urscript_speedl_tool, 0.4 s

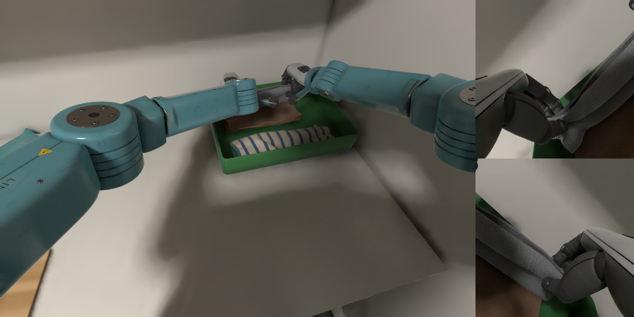R 158 435 616, -10 92 37, -24 -38 89, 8, tips 16 40 122, 21 62 125, 4 64 126. L -22 436 569, -10 92 37, 24 38 -89, 5, tips 15 -39 123, 23 -57 126, 4 -60 125. Base. Head 0 52. Camera 520, 0 78 62, 100 0 0

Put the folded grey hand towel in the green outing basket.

speedl(in_tool([0.000, -0.050, 0.009, 0.02, 0.00, 0.00]), a=5) # right
rq_move(255) # right
set_thumb([0.000, 0.000, 0.000]) # right
set_index([0.000, 0.000, 0.000]) # right
set_middle([0.000, 0.000, 0.000]) # right
speedl(in_tool([0.001, 0.049, 0.009, -0.02, 0.00, 0.00]), a=5) # left
rq_move(255) # left
set_thumb([0.000, 0.000, 0.000]) # left
set_index([0.000, 0.000, 0.000]) # left
set_middle([0.000, 0.000, 0.000]) # left
set_base([0.000, 0.000, 0.000])
set_head([0.00, 0.00])
